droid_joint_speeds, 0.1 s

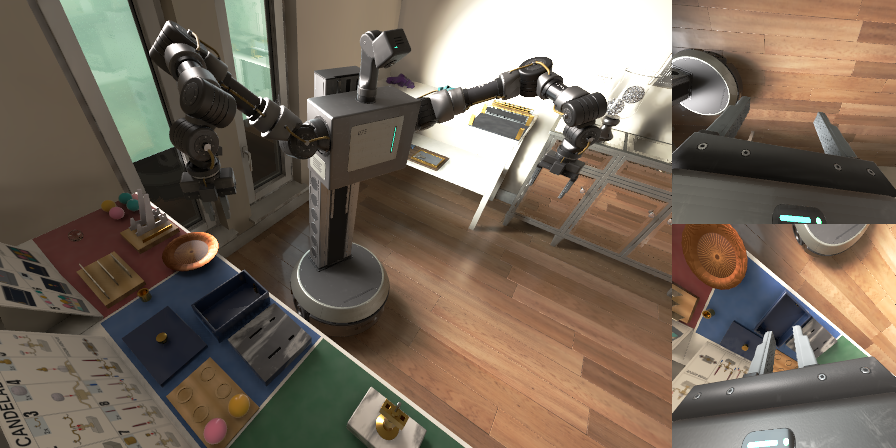R joints 21 136 -22 120 -71 42 127, 245 -563 314, -1 5 -100, 30 95 4, 26. L joints 133 49 -136 88 -81 27 43, 514 488 234, 0 0 -100, 98 22 0, 90. Torso joints 640. Camera 890 -631 833, -62 40 -67, 50 86 5

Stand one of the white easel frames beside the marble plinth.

[0.10, -0.09, -0.31, -0.12, -0.03, -0.15, -0.28, 0.76, 0.00, 0.00, 0.00, 0.01, 0.00, 0.00, 0.01, 0.18, 0.000]
